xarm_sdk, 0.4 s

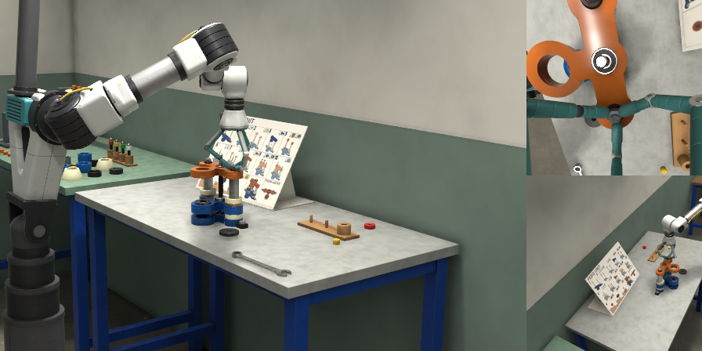R 604 -82 149, 0 0 -100, 77 -63 0, 15, tips 0 -13 166, 13 6 166, -11 11 167. Base. Camera -711 -2015 644, 58 79 -21, 81 -59 1
arm.set_servo_cartesian([604.4, -81.6, 149.3, 179.9, -0.1, 50.8])
arm.set_gripper_position(75)
arm.move_thumb(0.0, -13.3, 165.9)
arm.move_index(12.8, 5.8, 165.5)
arm.move_middle(-10.6, 10.6, 166.7)
base.move(0.0, 0.0, 0.0)

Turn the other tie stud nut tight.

arm.set_servo_cartesian([604.1, -81.4, 149.2, 180.2, -0.1, 45.1])
arm.set_gripper_position(59)
arm.move_thumb(0.0, 8.5, 150.5)
arm.move_index(-13.1, -6.8, 148.5)
arm.move_middle(12.5, -9.8, 147.7)
